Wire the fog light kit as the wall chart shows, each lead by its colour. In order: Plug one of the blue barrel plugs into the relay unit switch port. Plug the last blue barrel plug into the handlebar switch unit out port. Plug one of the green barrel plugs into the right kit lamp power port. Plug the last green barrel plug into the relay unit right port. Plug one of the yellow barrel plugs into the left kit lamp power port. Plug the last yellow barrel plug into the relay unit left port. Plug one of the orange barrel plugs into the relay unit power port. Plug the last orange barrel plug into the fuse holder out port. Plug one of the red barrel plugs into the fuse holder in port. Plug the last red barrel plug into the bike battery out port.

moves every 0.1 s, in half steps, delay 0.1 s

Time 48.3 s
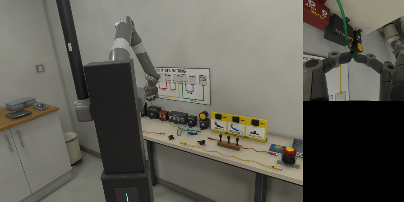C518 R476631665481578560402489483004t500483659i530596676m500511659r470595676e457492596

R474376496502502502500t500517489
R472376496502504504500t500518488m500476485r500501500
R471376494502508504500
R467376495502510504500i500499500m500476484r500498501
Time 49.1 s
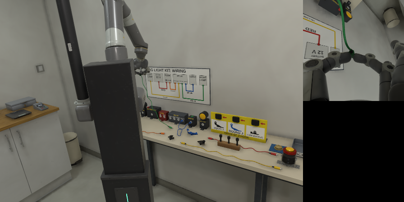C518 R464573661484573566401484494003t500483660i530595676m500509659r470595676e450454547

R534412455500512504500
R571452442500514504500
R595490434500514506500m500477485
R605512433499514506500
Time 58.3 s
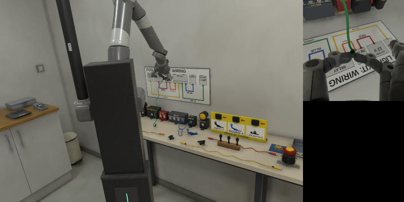C518 R514591644507574567426459553004t500484659i530593677m500511661r470594677e467460558

R568548424500484500500t500514491m500482489
R564556420498482500500t500515489m500479486
R559560419498484500500t500516488m500477484
R554564419500484500500t500518487m500475483
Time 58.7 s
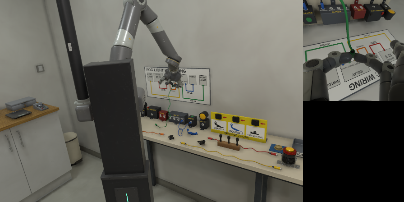C518 R528603627498575567420459543004t500484659i530594676m500511661r470595677e481467563

R549568418500486500500
R547570418500490500500
R546572420
R542574422
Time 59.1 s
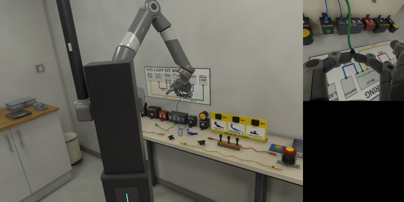C518 R539619608493574567416459536004t500484659i530594676m500511661r470594677e500479566

R542578424498506500500
R544580428498510500500t500517488i500500501m500477484
R545582436500514500500t500515489i500499501m500479486r500499500
R550586448500516498500t500514490m500481488e564580497
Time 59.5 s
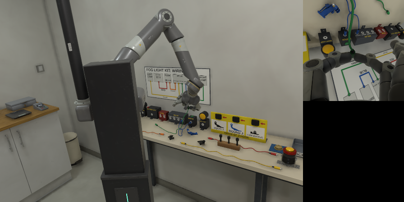C518 R547634594496575567418459541004t500484659i530595676m500511661r470594677e512490566

R552592470500518498500t500511492i500498501m500485491r500498500
R552594498498518500500t500513491i500499500m500483490r500499500
R545590530498516498500t500514490i500501500m500481488r500501500
R535584553500514498500t500516489m500478486
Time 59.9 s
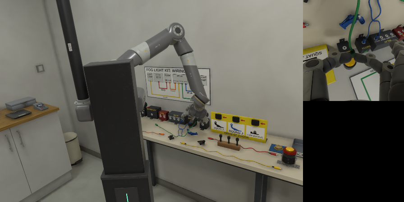C518 R560657591505574567425459551004t500484659i530593677m500511661r470593677e527514566

R525572554500510498500t500517488m500476484
R520558547498508498500t500518487m500475483
R515542535
R510528523
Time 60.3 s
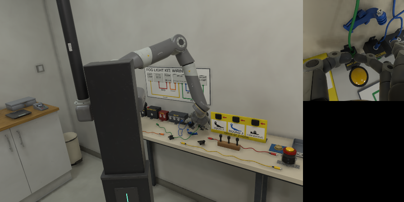C518 R565670601509575566427459556004t500484659i530595677m500511661r470594677e529525569

R505514512
Rt500517488i500499500m500477484
Rt500513490i500498500m500482488r500498501
Rt500510493i500497501m500487493r500496501
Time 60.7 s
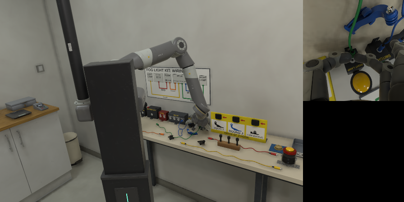C518 R566673603509575566427460556004t500484659i530594677m500511661r470594677e529529571

R500498502502502500500m500488493r500498501
R503498508506506498500i500501500r500501500
R507500511507508493500r500503499
R511500513
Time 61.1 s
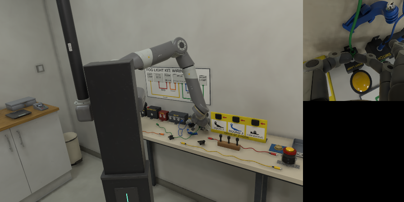C518 R566673604512573567429459557004t500484659i530593677m500511661r470593677e529529570

R511498515502502498500
R509500515
R505500510
R504500506
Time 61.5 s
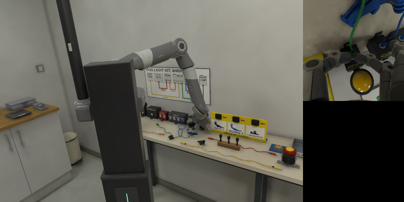C518 R569673607515572568429460558004t500484659i530593677m500511661r470594677e529530571

R505500508i500501499m500486491
R505498508t500511493m500483490r500501499
R505498508t500513492m500481488
R505498510t500514490m500478486
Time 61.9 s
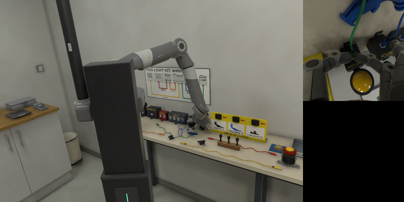C518 R569673607515572568429460558004t500484659i530594676m500511661r470594677e529530571

Rt500516489m500476484
R507498509t500517488m500474482
R507498511
R514498521
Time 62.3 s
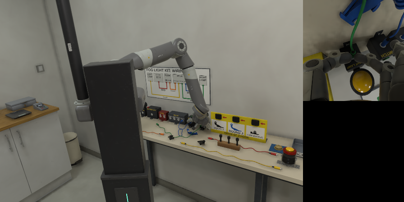C518 R569673608514572568429460558004t500484658i530594676m500511661r470595676e529530571

R520496528
R518496527
hold
hold
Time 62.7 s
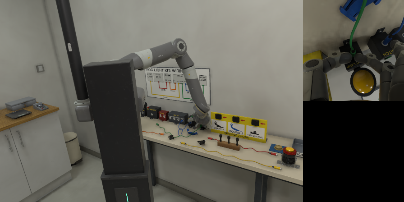C518 R571673609514572568429460558004t500484658i530594676m500511661r470595676e529530571

hold
hold
R500498506
R498498500
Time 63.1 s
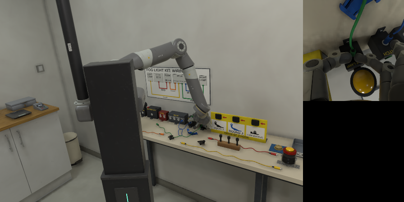C518 R571673610515572568429460558004t500484659i530594676m500511661r470595676e529530572

R498500498
Rt500513492m500480487
R498500500t500505497m500493496
R498500502t500499500m500501500
Rt500498500m500502500
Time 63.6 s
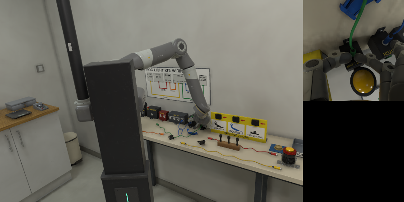C518 R571673610515572568429460558004t500484659i530594676m500511661r470595676e529530571

Rt500496500m500504500
Rt500495500m500505500
Rt500494500i500514493m500506500r500514493
Rt500496499i500517491r500517491
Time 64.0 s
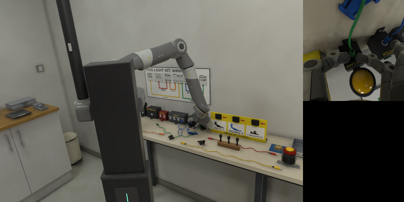C518 R571673610515572568429460557014t500479659i530597675m500516661r470598675e529530571

Ri500517490m500502499r500517490
R500496498t500498499i500516489m500503499r500516489
R497478490500504504500t500499500i500513490m500504500r500513490
R493456485499508510500i500510492m500503500r500509492
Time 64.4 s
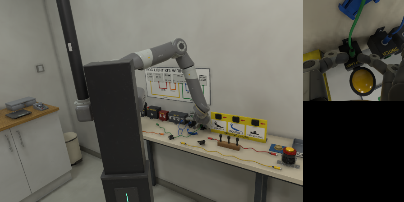C518 R571672610515572568429459558019t500477657i530617663m500519660r470617663e529530571

R482430498496518522500r500505496
R467414519493530537500e460402505
R449414544492542547500i500502499
R431424562490552553500e446402500
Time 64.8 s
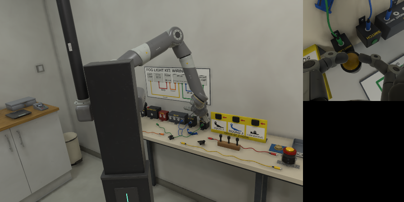C518 R566656611511576563451449570022t500476658i530624658m500521660r470625657e524514570

R417442567490560553500e448416496
R405456564492566551500
R396474555496570548500
R393490545500572544500e455470520
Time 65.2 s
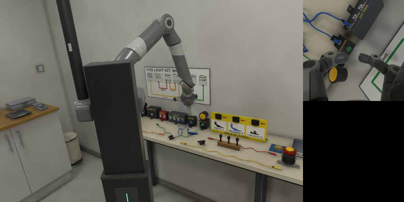C518 R547644625508583555512445582022t500476658i530625657m500521660r470624657e512495571

R395504535505568540500e440488547
R398514529511566535500e421502569
R397526521517566535500e420520577
R395536513523566534500e424540579
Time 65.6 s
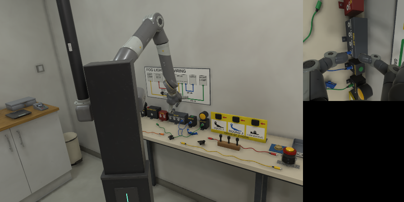C518 R520647633512583555573455552022t500476658i530625657m500521660r470624657e495493584

R396548505529562536500e455562568
R395560497533558537500e504586548
R407566494533550535500e539604533
R423568494529538532500
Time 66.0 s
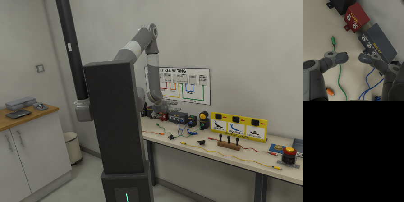C518 R498659633518573566596473504022t500476658i530625657m500521660r470624657e493510596

R444562501522524524500
R466550505513514515500
R484530503507506507500
R494510502
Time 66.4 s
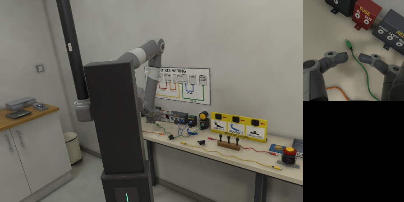C518 R489670634518568571598486488022t500476658i530625657m500521660r470624657e500528597

R498502500
hold
hold
R503508512
R504520528
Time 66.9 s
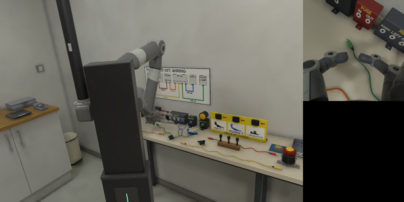C518 R489670634518568571598486488022t500476658i530625657m500521660r470624657e500529598

R503528540
R504530546502500500500
R503528540
R502526528t500501500m500499500
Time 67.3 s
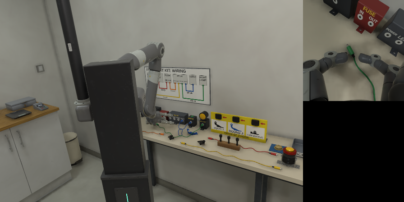C518 R490676642518567572598486489022t500476658i530625657m500521660r470624657e498533599

R501520516t500505500m500495500
R500514506e491510507
R500508500t500505500m500495500
Rt500504500m500495500
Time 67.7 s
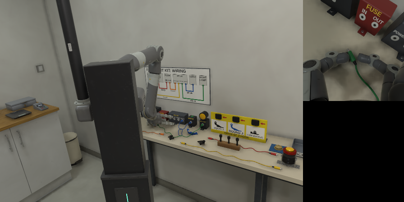C518 R490681646518567572598487489015t500479658i530625657m500518660r470624657e497537601

Rm500495500
Rt500503500m500495500
Rt500504500m500499500
Rt500502498i500499501m500496497
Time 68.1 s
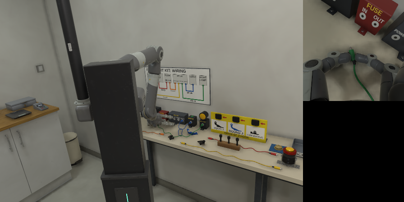C518 R490681646518567572598487488006t500483658i530625657m500512660r470624657e496537601

Rt500505496i500495504m500490494r500496503
R500500500500498500500t500505495i500493506m500488493r500491507
Rt500507496i500493506m500488494
Rt500508496i500492506m500487494r500492506
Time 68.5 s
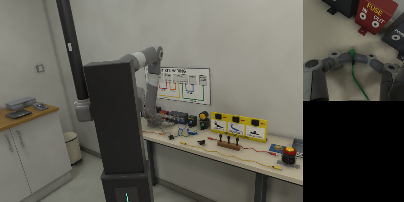C518 R491681646517567572598486489005t500483658i530620661m500511659r470620661e496537601

Rt500510494i500492506m500485491r500492506
R502492502t500513493i500492506m500482489
R504480500t500514491i500492505m500480487r500492506
R520470498500502502500t500516490i500493505m500477485r500492505
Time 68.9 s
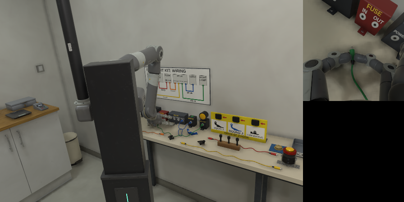C518 R491680646518567572598486489005t500483658i530612667m500511660r470615664e496536601

R542464495500502500500t500512492i500495503m500482489r500492505
R567466490495510492500t500509494i500495503m500487493r500492505
R592472492493524483500i500500499m500488493r500492505
R608468499488534475500t500510493i500504497m500486491r500492505e461458511
